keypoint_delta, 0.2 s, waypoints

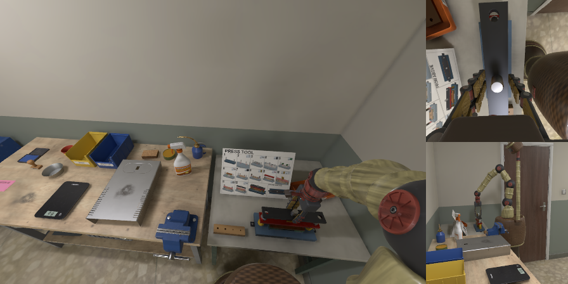R 378 732 298, 0 100 0, -10 0 -100, 49. Base. Camera 1752, 0 68 73, 100 0 0

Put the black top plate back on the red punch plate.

R500500501500500487502500511 B500500500
